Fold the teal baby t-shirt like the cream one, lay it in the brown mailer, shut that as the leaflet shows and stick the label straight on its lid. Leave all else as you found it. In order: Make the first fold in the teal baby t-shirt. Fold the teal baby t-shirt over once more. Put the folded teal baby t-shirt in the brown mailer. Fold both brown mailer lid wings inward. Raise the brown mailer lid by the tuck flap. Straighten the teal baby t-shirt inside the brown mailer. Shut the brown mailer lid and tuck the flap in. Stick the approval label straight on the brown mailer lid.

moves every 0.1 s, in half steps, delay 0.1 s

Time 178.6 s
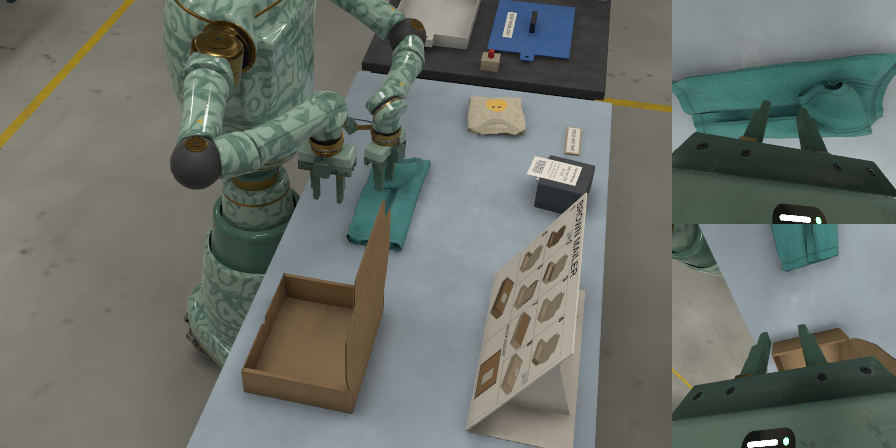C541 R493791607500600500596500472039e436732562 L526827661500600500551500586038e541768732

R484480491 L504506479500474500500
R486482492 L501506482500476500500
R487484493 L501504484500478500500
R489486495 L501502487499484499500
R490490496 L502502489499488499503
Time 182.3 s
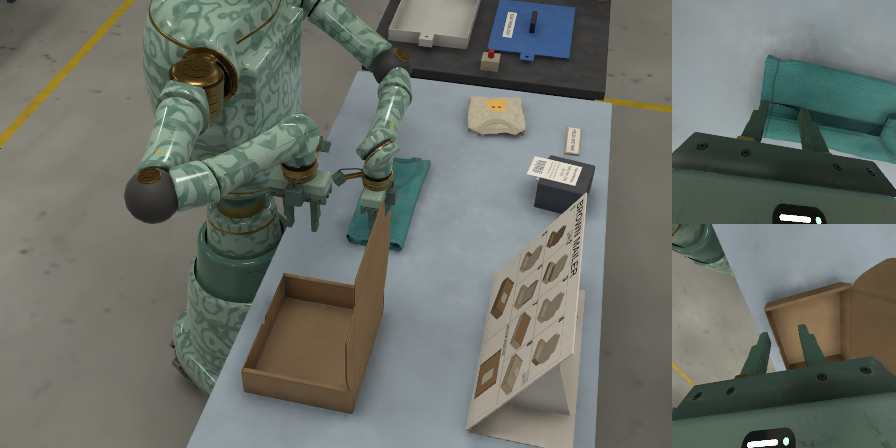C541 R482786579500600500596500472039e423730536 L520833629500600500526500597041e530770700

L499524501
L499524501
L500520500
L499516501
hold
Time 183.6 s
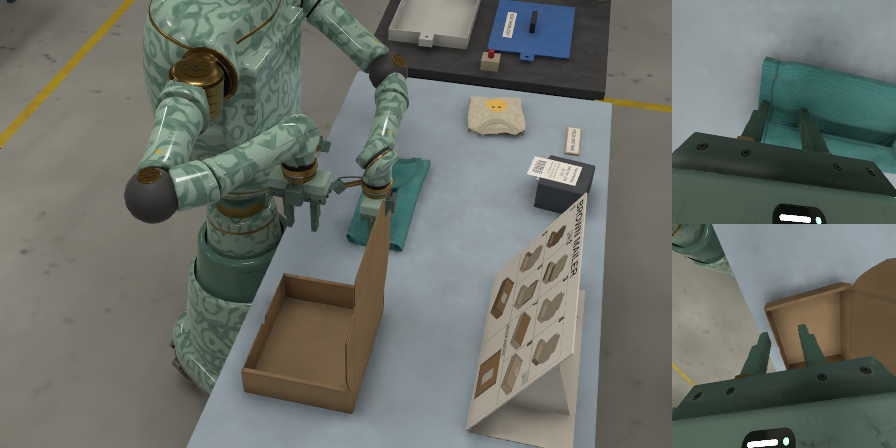C541 R482786579500600500596500472039e423730536 L520837629500600500526500597041e528773700

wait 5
L499506501
L499506501500500500492
hold
L499504501
hold
L500506503
L500506503501500501496
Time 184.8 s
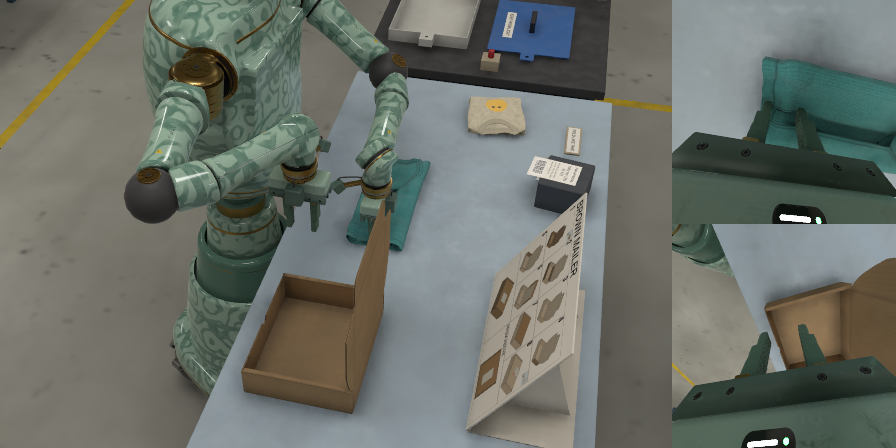C541 R482786579500600500596500472039e423730536 L520837629500600499526501597033e528773700

hold
hold
L500504503501500499496
L500504503501500499493
hold
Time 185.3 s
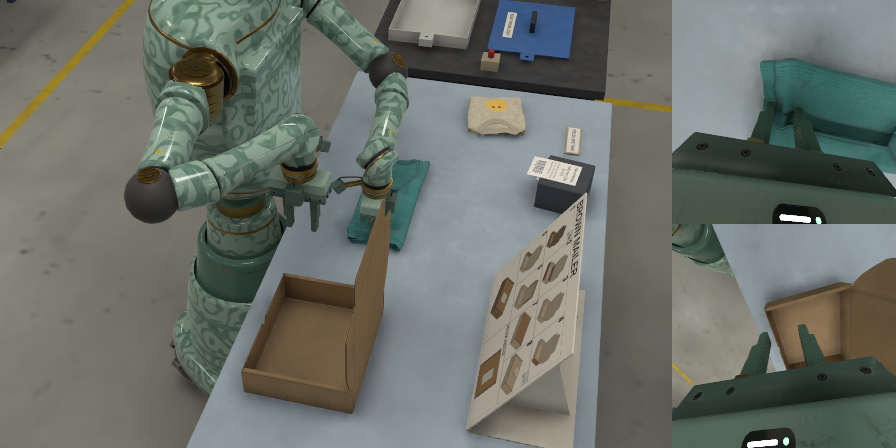C541 R482786579500600500596500472039e423730536 L520837629500600500526500596024e528773700

hold
L500506503500500500497
L500506503500500500495
hold
hold
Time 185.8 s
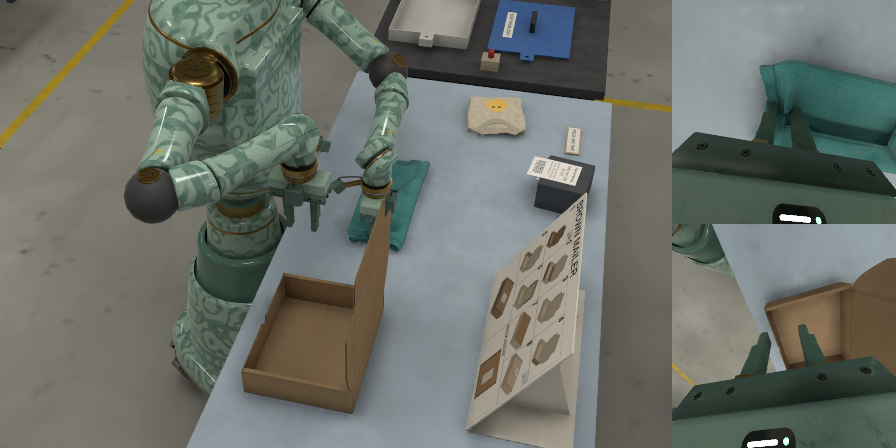C541 R482786579500600500596500472039e423730536 L520837629500600499527501596020e528773700

L500504503501500501496
L500506503501500501493
hold
hold
L501504501501498499496
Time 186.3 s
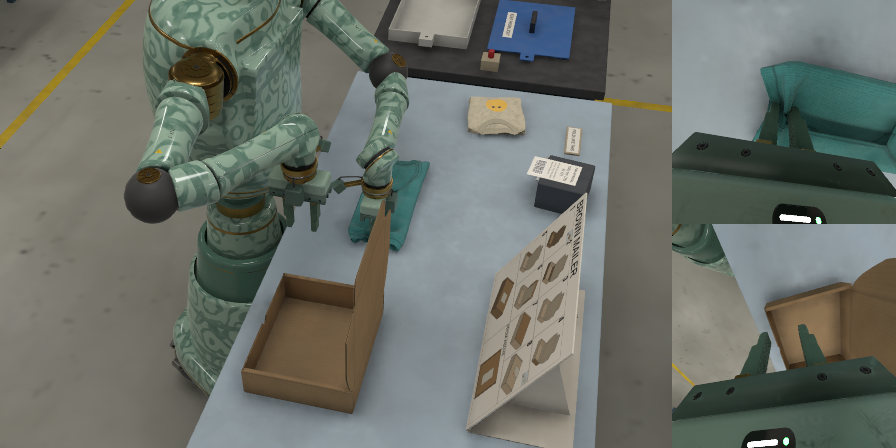C541 R482786579500600500596500472039e423730536 L520837629500600499527501596014e528773700

L501504501501498499495
L500506503
hold
L500504503500500500495
L500506503
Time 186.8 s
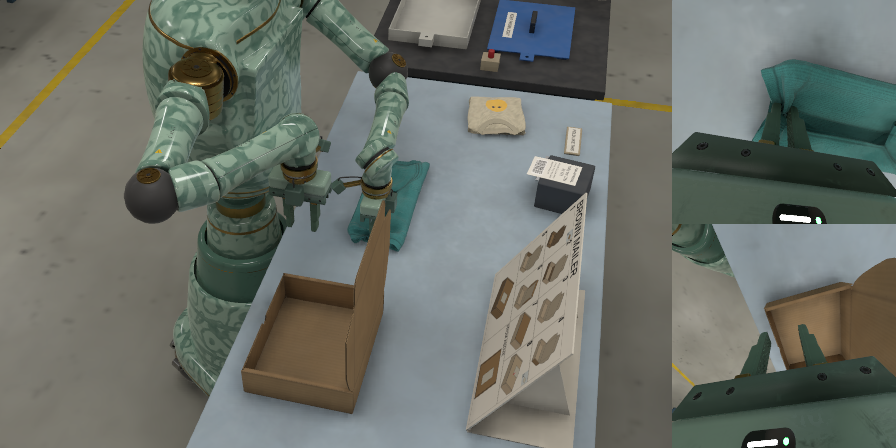C541 R482786579500600500596500472039e423730536 L520837629500600500526500597007e528772700

hold
hold
L500504503
hold
L500506503
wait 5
L500498503
L502494504
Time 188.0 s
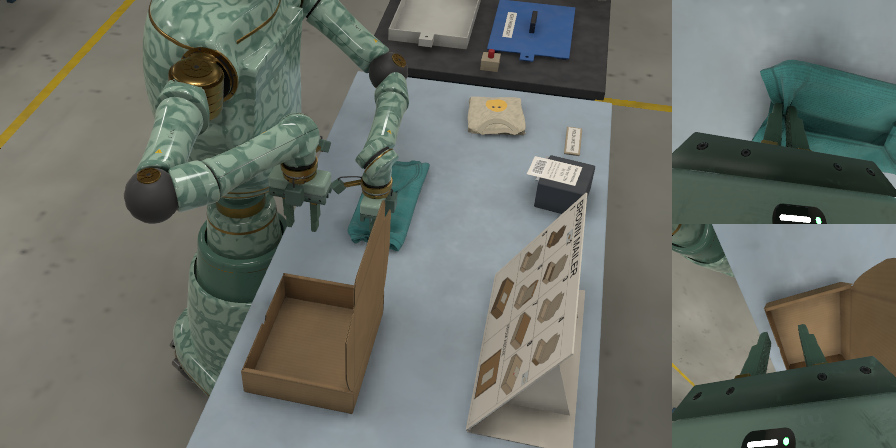C541 R482786579500600500596500472039e423730536 L520837629500600499526501597007e529772700

L502488507
L502478510
L503472511501500501500
L503468511
L503468511
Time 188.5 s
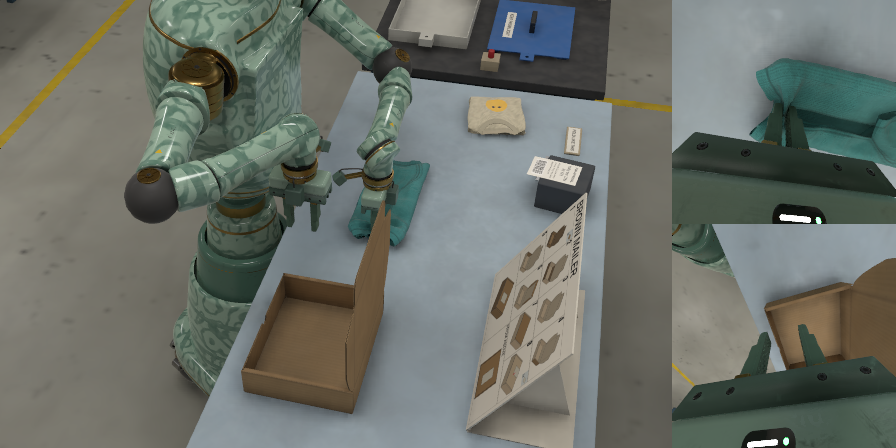C541 R482786579500600500596500472039e423730536 L521831632500600500526500597007e532770702

L503470514
L505470518
L506470522499500501500
L508468527496500502500
L508468532493500502500
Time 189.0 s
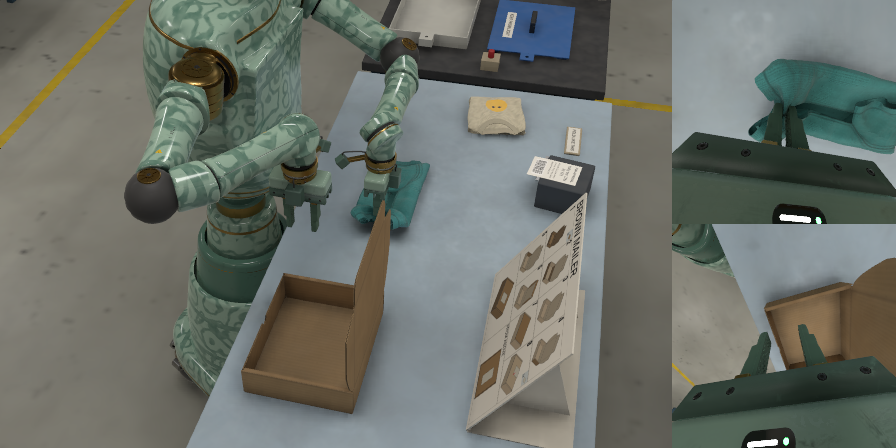C541 R482786579500600500596500472039e423730536 L522823637499600498526502597007e536765708

L508470535493500502500
L508474532493500502500
L508480524494500503500
L505486515
L500492508499500501500
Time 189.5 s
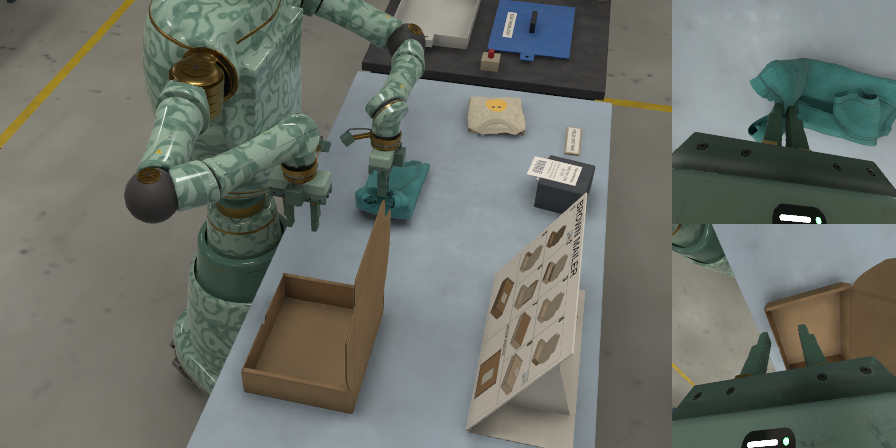C541 R482786579500600500596500472039e423730536 L524817644497600493526508596007e540763718

hold
L500500500
L500500500
hold
L500498503
L502496507497500500500
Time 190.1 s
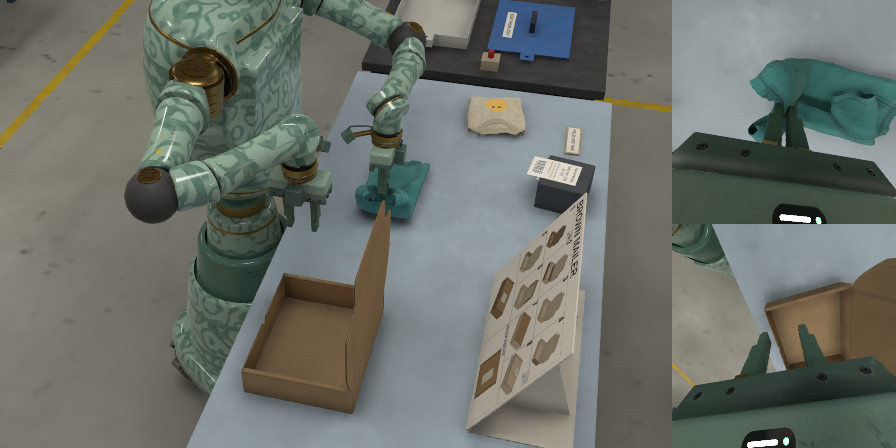C541 R482786579500600500596500472039e423730536 L524817644497600492526508596007e540763719

L503494511493500502500
L506494520489500503500
L508492527486500503500
L508488532483500503500
L508488535480500503500
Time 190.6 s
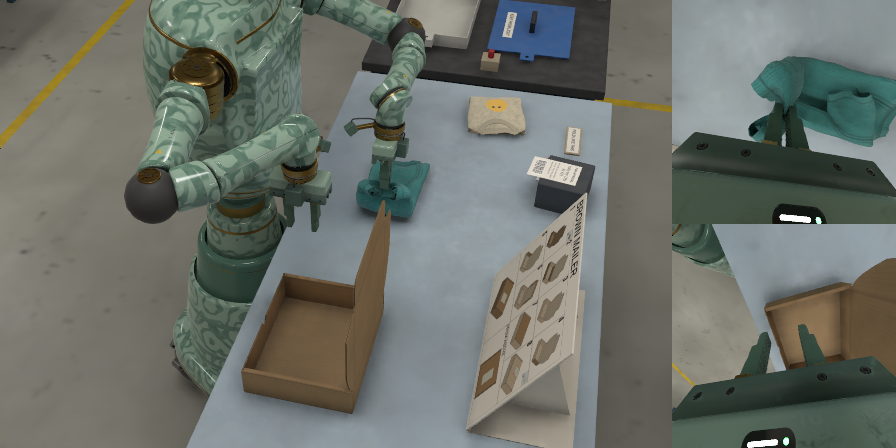C541 R482786579500600500596500472039e423730536 L526815649495598483526517595007e540765731

L510490536479500505500
L510492536479500505500
L510494536480500503500
L510496536480500506500e470514573
L511500538480500506500
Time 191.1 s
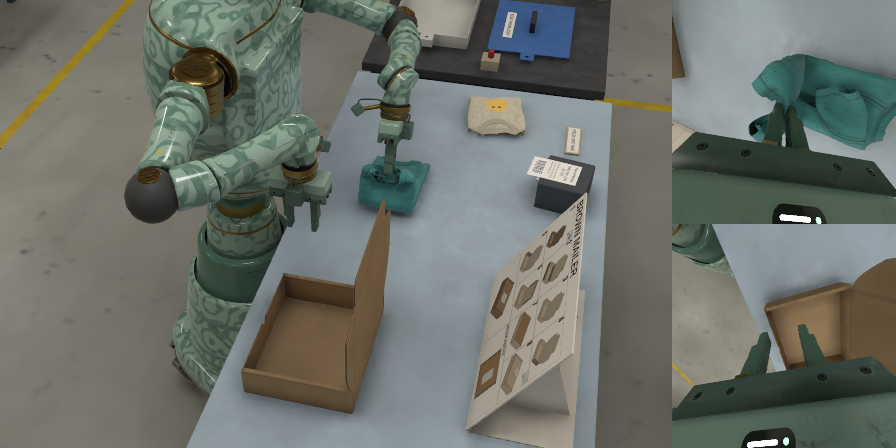C541 R482786579500600500596500472039e423730536 L528813659491593465525536590007e534768751

L511508541478500506500
L510512542475500506500
L511516544475500506500
L511518544475500506500
L511520541478500506500
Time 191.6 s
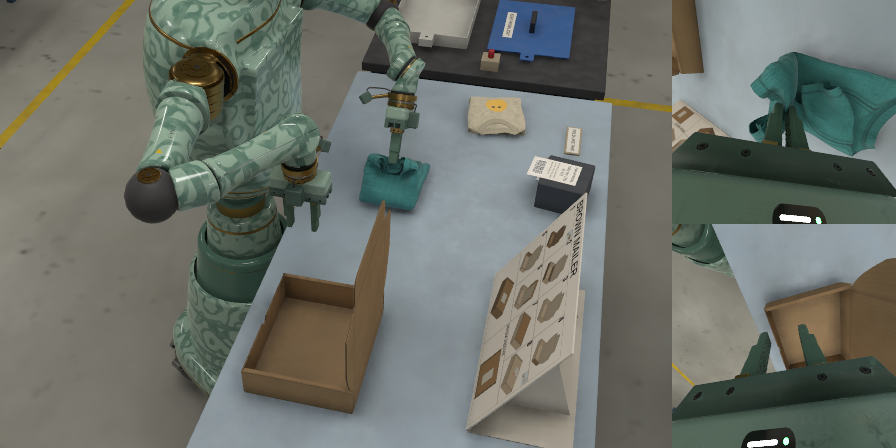C541 R482786579500600500596500472039e423730536 L531815669486583446522556580006e522769771

L511520538479500505500
L510520534482500505500
L508520532482500505500
L508522529483500503500
L508524529483500503500
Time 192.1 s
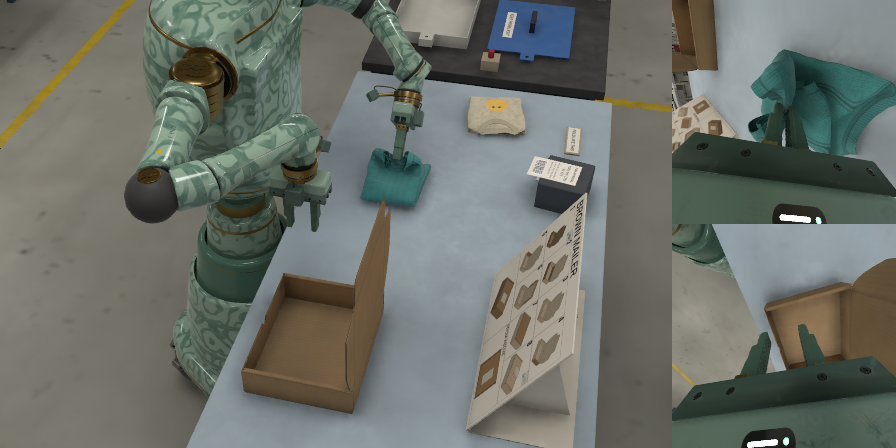C541 R482786579500600500596500472039e423730536 L534821679482571432518571568006e514767781

L508526529486500503500
L507524528486500503500
L505522524486500503500
L503520520489500503500
L503518514492500503500
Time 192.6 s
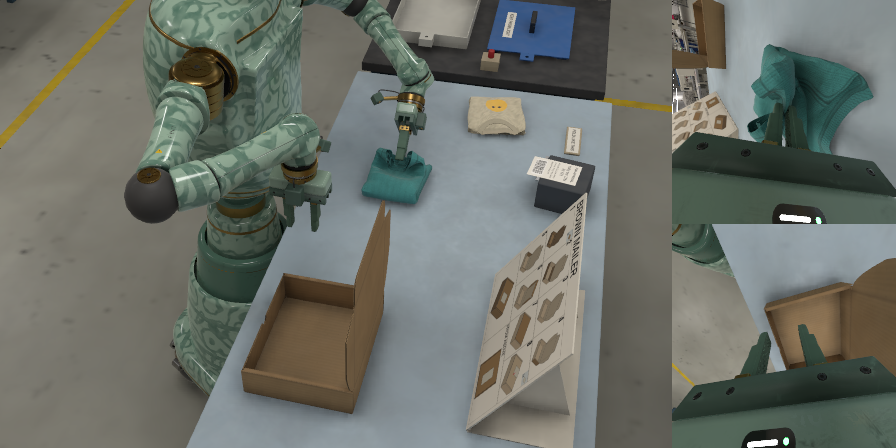C541 R482786579500600500596500472039e423730536 L536827686480561423516580558006e508769784

L502512510
L502506507497500500500
hold
hold
hold
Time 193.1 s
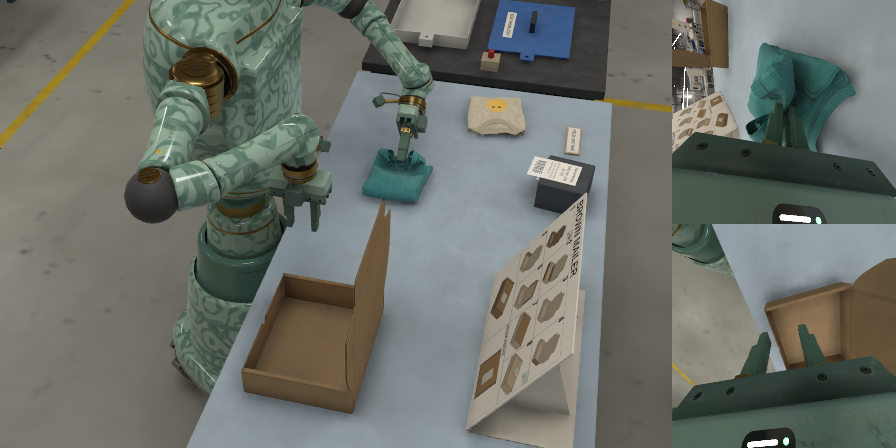C541 R482786579500600500596500472039e423730536 L536829688479558421515582556006e507770784

hold
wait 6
L499498499500502500505
L497494497500502500516
L497490494
L498488493500500500511
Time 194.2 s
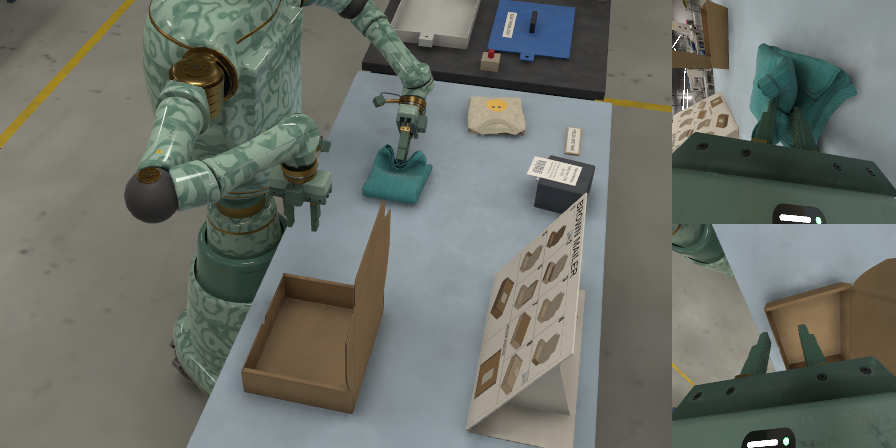C541 R482786579500600500596500472039e423730536 L536829687478558421516582556022e508770784

L497488492
L497488492500500500511
L497490494
L498494496
hold
